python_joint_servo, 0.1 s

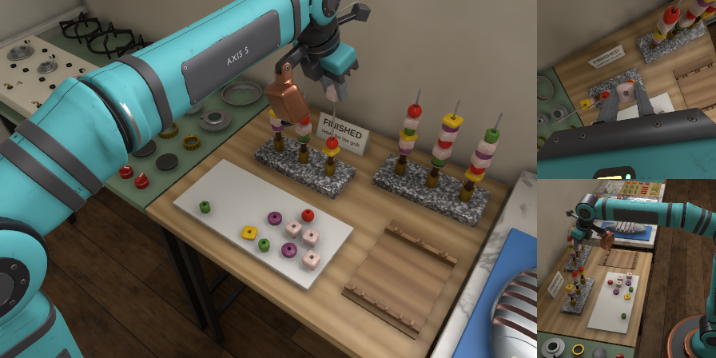R joints 6 2 89 -4 69 -168, 751 -89 260, 34 -10 -93, -29 -96 0, 28. Camera 120 -371 737, 55 41 -73, 54 -84 -6
arm.servo_j([0.107, 0.034, 1.547, -0.070, 1.199, -2.941])
arm.gripper.move(0.028)

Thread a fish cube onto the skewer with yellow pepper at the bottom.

arm.servo_j([0.106, 0.032, 1.636, -0.073, 1.113, -2.933])
arm.gripper.move(0.027)
